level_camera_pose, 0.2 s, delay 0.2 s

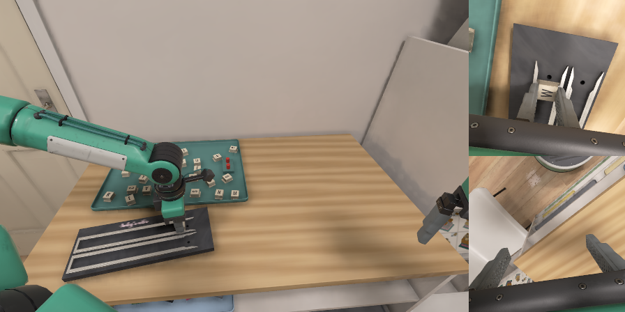R 361 325 186, 0 100 0, -91 0 42, 110. L -148 516 374, 0 100 0, 22 0 -98, 25. Base. Head 25 38. Camera 555, 0 61 79, 100 0 0
R590581297500600500409500542110 L463629343500600500522500402025 B500500500 E500500

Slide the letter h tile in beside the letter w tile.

L463629343500600500522500402040 E499500
